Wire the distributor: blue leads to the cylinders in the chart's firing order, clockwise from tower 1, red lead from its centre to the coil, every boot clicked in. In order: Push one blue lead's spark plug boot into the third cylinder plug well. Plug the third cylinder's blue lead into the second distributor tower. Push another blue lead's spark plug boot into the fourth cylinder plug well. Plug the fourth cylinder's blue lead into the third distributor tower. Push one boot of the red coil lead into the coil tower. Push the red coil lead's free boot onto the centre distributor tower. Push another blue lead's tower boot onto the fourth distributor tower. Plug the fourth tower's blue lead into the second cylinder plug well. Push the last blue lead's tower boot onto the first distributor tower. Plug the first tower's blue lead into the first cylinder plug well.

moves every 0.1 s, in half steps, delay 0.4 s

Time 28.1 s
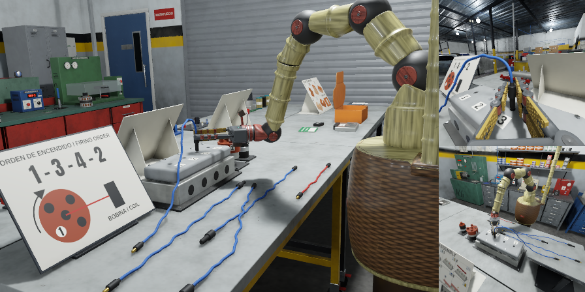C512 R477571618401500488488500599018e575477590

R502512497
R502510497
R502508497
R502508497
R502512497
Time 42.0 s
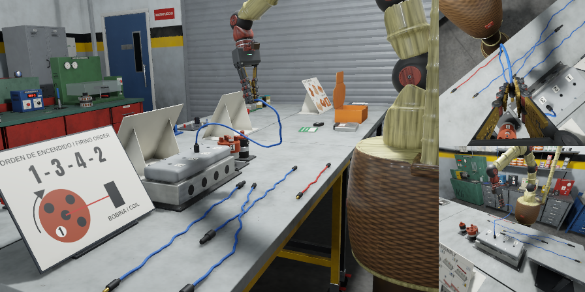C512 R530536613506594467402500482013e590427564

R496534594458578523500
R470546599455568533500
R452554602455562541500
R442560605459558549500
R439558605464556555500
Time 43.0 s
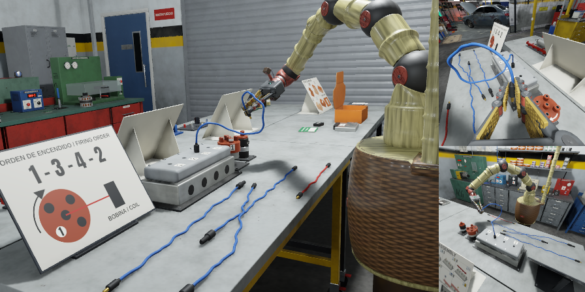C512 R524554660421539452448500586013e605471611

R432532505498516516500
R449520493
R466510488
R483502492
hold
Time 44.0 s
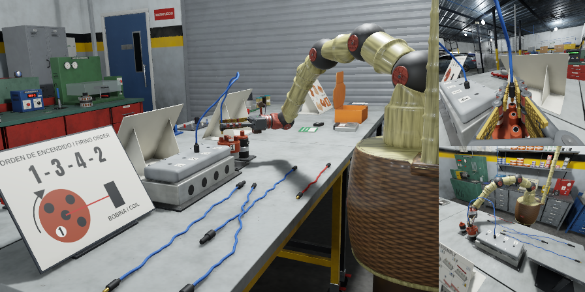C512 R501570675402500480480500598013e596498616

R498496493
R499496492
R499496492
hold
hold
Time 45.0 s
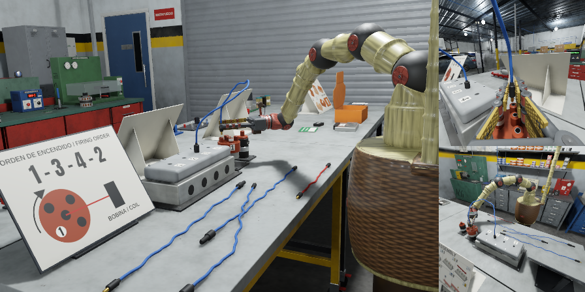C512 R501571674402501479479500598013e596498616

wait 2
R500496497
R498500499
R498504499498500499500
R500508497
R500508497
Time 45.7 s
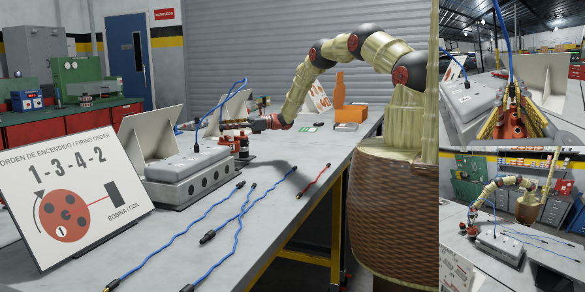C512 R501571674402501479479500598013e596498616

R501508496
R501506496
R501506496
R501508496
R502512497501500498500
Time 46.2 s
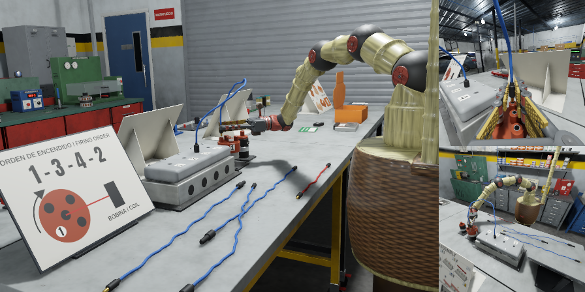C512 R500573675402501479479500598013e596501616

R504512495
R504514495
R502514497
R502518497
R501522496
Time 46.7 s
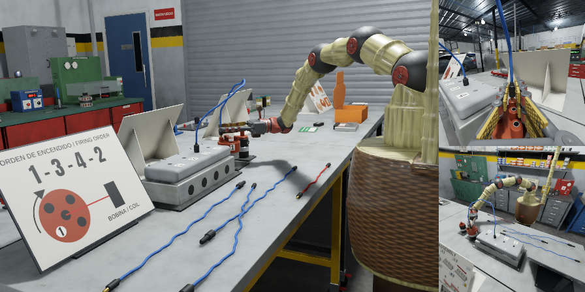C512 R500575675402501480480500598013e595503617

R501526496
R501526496
R502526497
R501528496
R498498499500500500500
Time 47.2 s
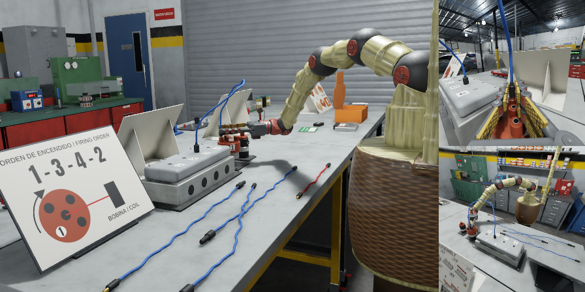C512 R500577675402500479479499598013e595506617

R500498497500500497500
hold
hold
R501498496501502498500
hold
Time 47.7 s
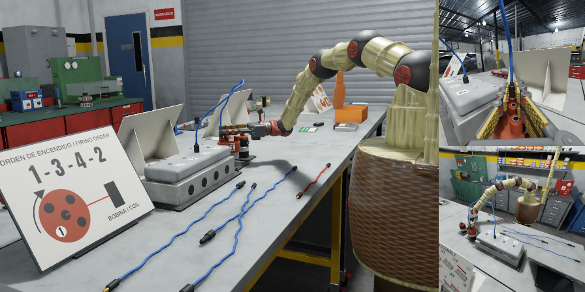C512 R500577675402499479479499598013e595507617

hold
R504496495500500497500
R502494497
hold
R504492495
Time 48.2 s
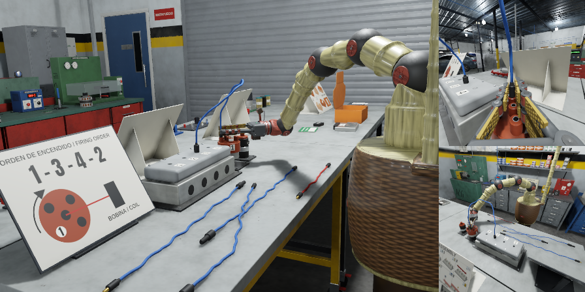C512 R500577675402500479479500598013e595505617

hold
hold
hold
hold
hold
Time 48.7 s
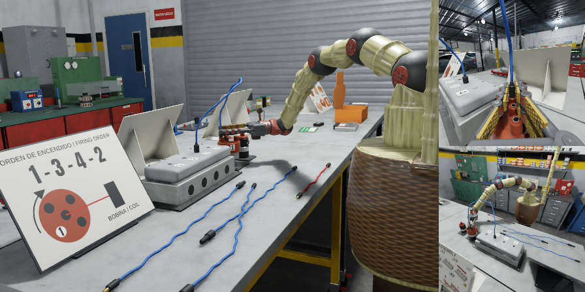C512 R500577675402501479479500598013e596504617

hold
R504496495500500500512
hold
hold
hold
R508496496
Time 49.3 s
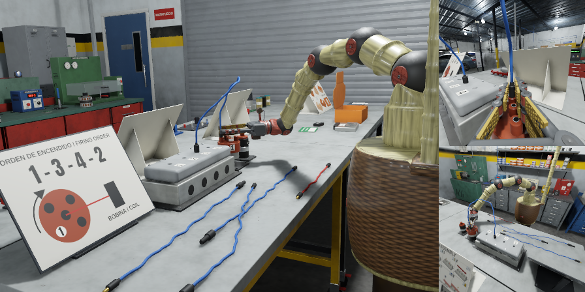C512 R500577675402501480480500598013e596503617

R514496501
R532494505
R550490504500498497500
R565484493503494490500
R565480473506488479500
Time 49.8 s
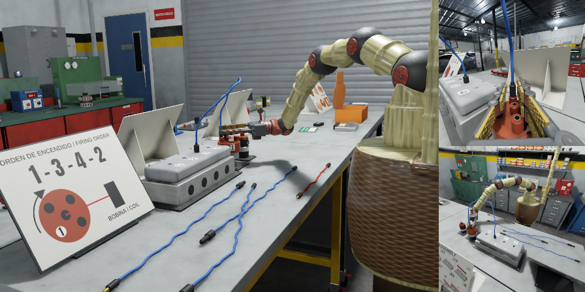C512 R502577675402501480480500598025e596504617

R549478442510478465500
R527478414516468451500
R506476390523462439500
R495478375528458436500
R491486370534456435500
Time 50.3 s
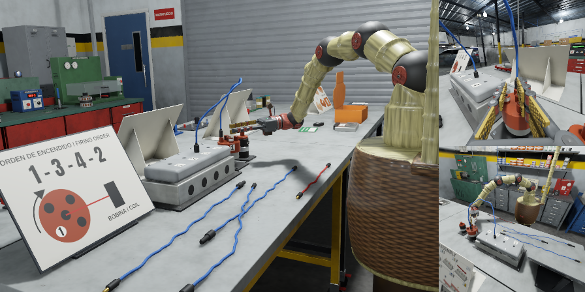C512 R516574669406518471470500595025e603491616

R491498370538456436500
R491514373543456440500
R491528373546456445500
R490544372548458449500
R490552372550458453500
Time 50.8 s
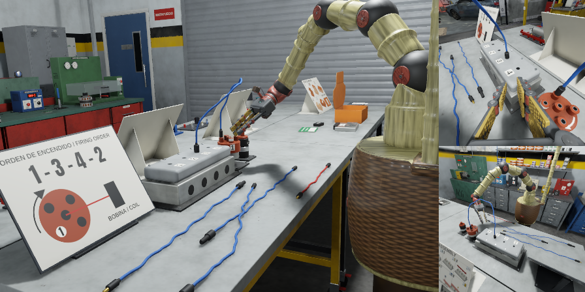C512 R515572639443570457440500580025e593459599

R492560376551460459500
R493566387549464465500
R494566408541472474500
R495564432532478482500
R499550463517488491500
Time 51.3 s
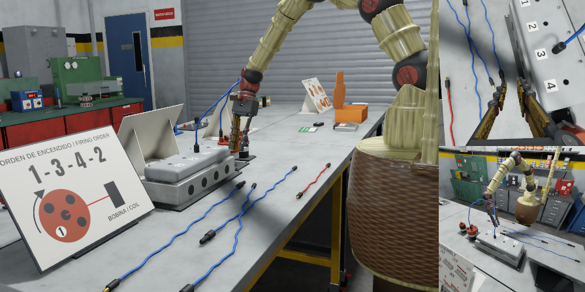C512 R513585609488598481416500555025e577443573

R502538484508494496500
R504518498
hold
hold
hold
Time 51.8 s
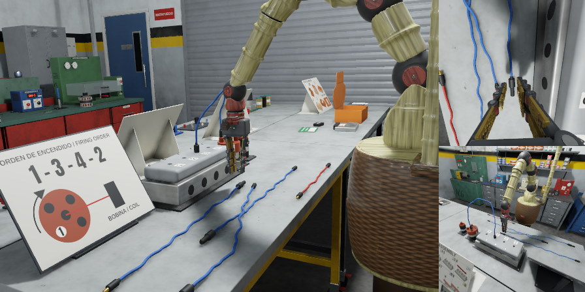C512 R512598597500600500410501544025e566446561

R501496498
hold
hold
R503498502
R505498504
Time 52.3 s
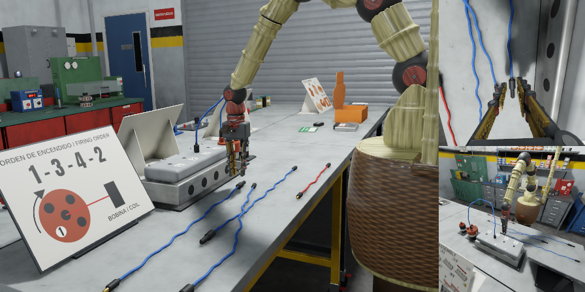C512 R512599597500600500410500543025e566446561

hold
R503496502
hold
hold
R503508500500500500510
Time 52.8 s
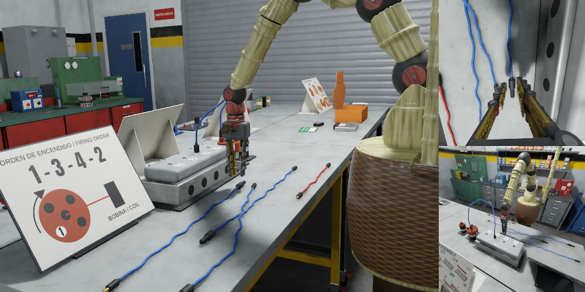C512 R512599598500600500410500543025e566446561

R503522500
R503542500
R502552501
R503550502
R504536501
R502520501
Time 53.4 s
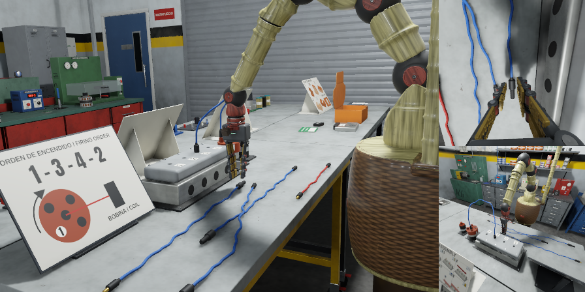C512 R512605598501600500410501543034e564449563

R503510500
R503502500
hold
hold
R503502500500498500490
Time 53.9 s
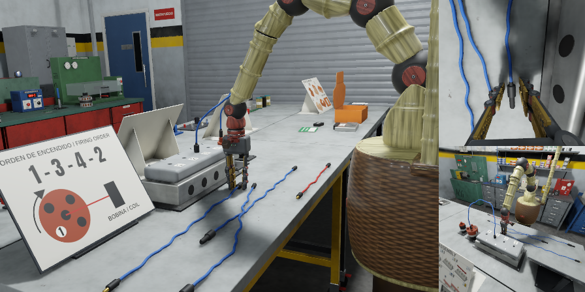C512 R512612598500600500410500543035e561455565

R503502500500498500490
R503502500500500500490
hold
hold
R504502498500500500470
hold
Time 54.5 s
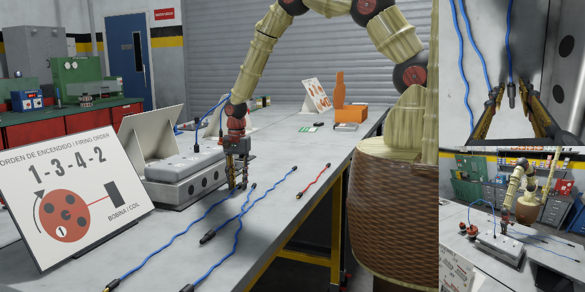C512 R512612598500600500409500542035e561455565

hold
hold
hold
hold
hold
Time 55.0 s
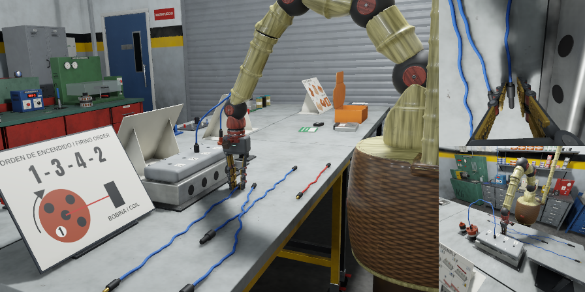C512 R512612598500600500410500543024e561455565

hold
hold
R503492500
R503482500
R502460504493502502500
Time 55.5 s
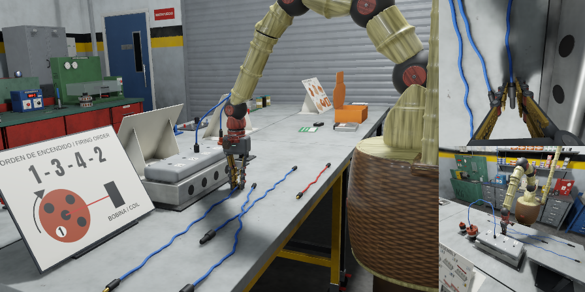C512 R512612598500600500410500543018e561455565

R505442509484504508500
R508428519470510515500
R510422529458514523500
R510420539444518532500
R509420543436520539500
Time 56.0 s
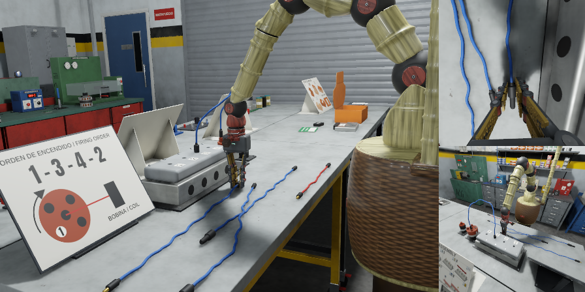C512 R512606598498600496410500544018e564452565

R509422546433522546500
R507422546436524549500
R504424549439528551500
R497426552443532552500
R483434563449540554500
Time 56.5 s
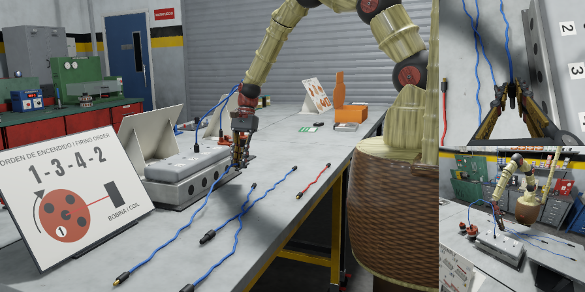C512 R514588607470585456418501557018e580451582

R466440575456550555500
R448448584465558554500
R439456587472564552500
R430470575481558543500
R428486555488548534500
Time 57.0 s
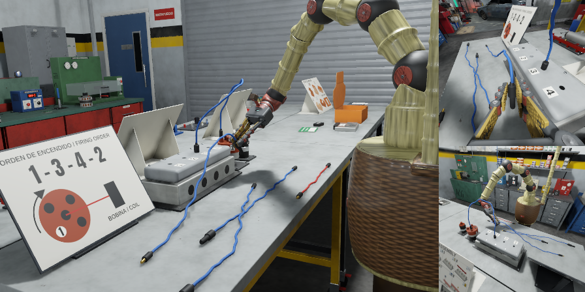C512 R511572622427538443439500579018e592465600

R428500529493532522500
R437510509496518512500
R454510497498508506500
R469508493
hold
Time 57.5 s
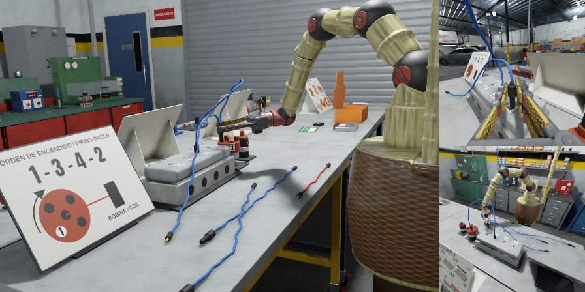C512 R494567638403503476476499597018e589477603

R497498495
R501496496
hold
hold
hold
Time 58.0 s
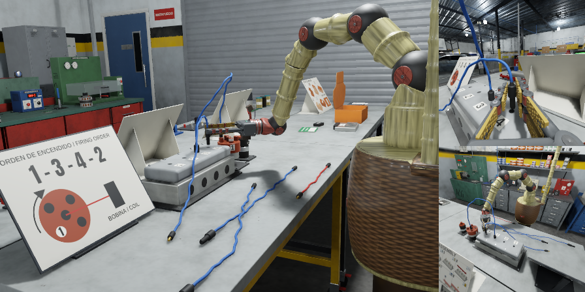C512 R487569638402500479479500598018e584481602

hold
R499496494
hold
hold
hold
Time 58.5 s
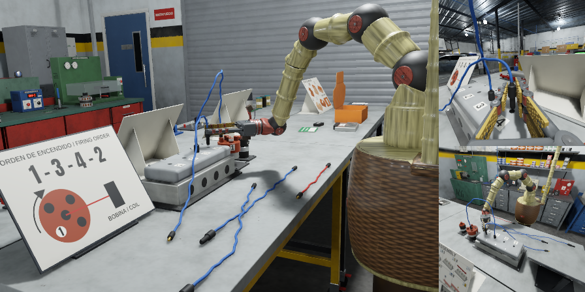C512 R487569638402500479479500598018e584481602

hold
hold
R502498494
R503502492
R505506494
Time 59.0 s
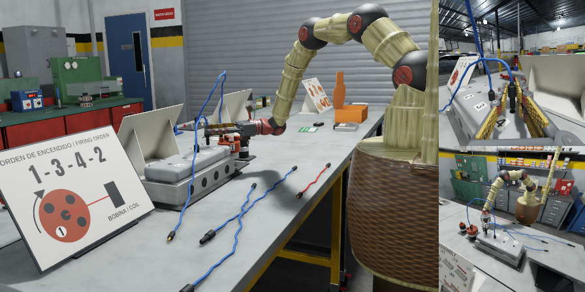C512 R487569638402500479479500598018e584481602

R502508497
R501508498
R500508497
R501506496500502500500
R501506496
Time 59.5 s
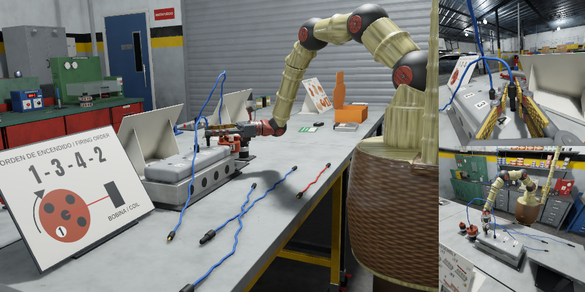C512 R487571637402500479479500598018e584482602

R501508496
R501512496
R501510496
R501508496
R501510496
